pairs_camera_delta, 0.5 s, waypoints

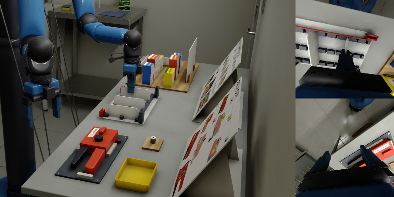R -328 61 1275, -6 93 37, 65 -25 72, 94. L -71 -37 1749, -4 93 37, 24 -35 90, 2. Base. Camera 683, 6 -92 -38

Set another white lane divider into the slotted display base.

L: position x=+1 y=+7 z=+2 rotation rx=+0.2 ry=-0.5 rz=+1.1 grip=+10 | base forward=+0 left=+0 turn_left=+0.0
